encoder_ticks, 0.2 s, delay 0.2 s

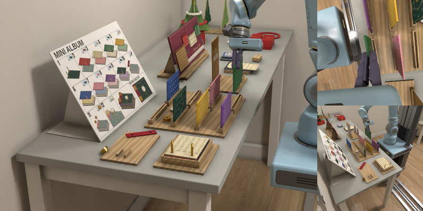R joints 9 5 -17 131 11 77 23, 346 -36 155, -2 53 -85, 100 0 -3, 3. Torso joints 418. Camera 22 1585 683, 32 -87 -38, -94 -34 -2
2153,2100,1854,3544,2169,2921,2310,3,418

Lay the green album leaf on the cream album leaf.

2062,2106,1931,3467,2102,3061,2516,0,418
